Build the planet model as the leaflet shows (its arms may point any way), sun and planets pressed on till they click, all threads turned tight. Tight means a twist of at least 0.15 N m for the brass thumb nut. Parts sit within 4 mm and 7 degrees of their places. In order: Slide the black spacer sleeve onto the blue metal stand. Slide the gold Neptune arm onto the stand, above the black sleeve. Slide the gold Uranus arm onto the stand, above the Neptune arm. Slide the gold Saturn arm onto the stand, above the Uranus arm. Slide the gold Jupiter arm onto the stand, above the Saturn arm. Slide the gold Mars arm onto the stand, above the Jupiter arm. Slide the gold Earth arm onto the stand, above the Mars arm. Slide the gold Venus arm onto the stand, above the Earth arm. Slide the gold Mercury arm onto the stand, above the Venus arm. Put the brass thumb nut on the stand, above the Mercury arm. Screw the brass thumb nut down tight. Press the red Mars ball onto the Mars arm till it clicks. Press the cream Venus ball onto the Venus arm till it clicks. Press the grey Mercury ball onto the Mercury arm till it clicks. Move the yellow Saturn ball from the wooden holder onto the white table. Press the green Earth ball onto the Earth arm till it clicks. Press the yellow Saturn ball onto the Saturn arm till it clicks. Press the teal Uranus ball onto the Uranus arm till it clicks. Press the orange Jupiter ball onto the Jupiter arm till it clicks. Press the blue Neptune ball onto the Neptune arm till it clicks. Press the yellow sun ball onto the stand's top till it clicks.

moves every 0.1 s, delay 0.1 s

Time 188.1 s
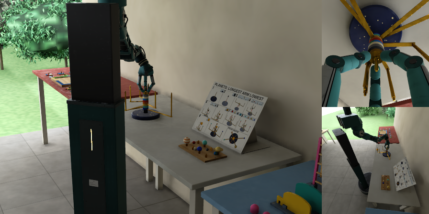C516 R477650860500600500410500544021t500482652i516509653m483510653e452582803

hold
R501499500500499500500t500498500i502501499m499500499
R500500501500488500500t500492500i506504500m494504500
R500501500500474500500i507504500
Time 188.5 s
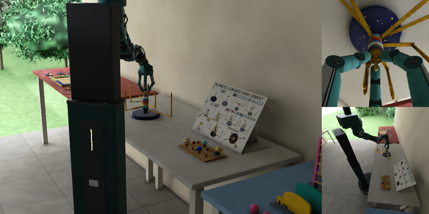C516 R477649860500600500409500542021t500481652i516509652m483510652e452584802

R500501499500467500500
R500500499500466500500
R500500500500466500500m499501500
R501500500500466500500
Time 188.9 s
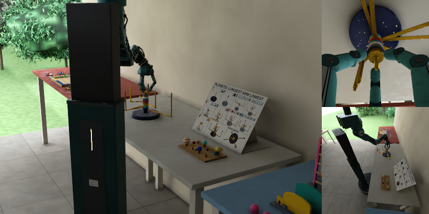C516 R477649860500600500400500495035t500474652i523513653m478513653e451593794

R501500500501466500500
R500501500501467500500
R500504499500473500500
R500507499500481500500
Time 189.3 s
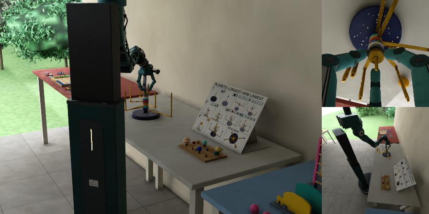C516 R477649861500600500414500449036t500474652i523513653m477513653e451599786

R500509500500490500500
R500509500
R500506500
hold
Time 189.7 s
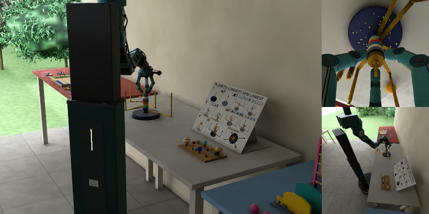C516 R477653860500600499422499438036t500474652i523513653m477513653e452600785

hold
R500501499501499500500t500502500i497499500m502499500
Rt500505500i495497500m505497500
hold
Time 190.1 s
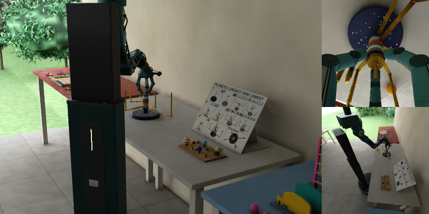C516 R477654860500600500422500437032t500476652i521512653m479512653e451601784

Rt500505500i495497499m505497499
Rt500502500i498499499m502499499
R500500500500503500500t500511495i485491492m517490491
R500500500500515500500t500520489i474485483m528484482
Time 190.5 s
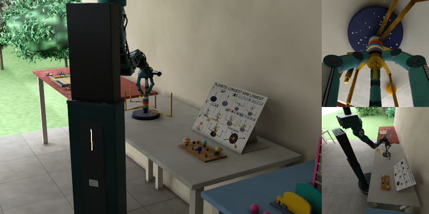C516 R477654860500600500421500439026t500479652i518510652m480511653e451601784

R500500500500528500500t500521488i473484482m529483481
R500499500500534500500
R500499501500535500500t500520489
R500499501500536499500
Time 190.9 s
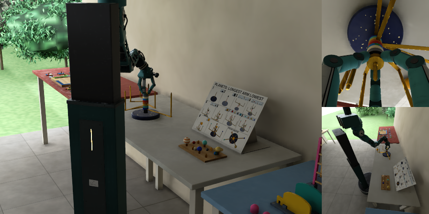C516 R477654860500600500402500480023t500481651i517510652m482510652e450595791

R500499500500534499500t500523487i470483479m531482478
R500498501500522500500t500526485i467481475m534480474
Rt500528483i464479471m537478470
R501498501500502500500t500528482
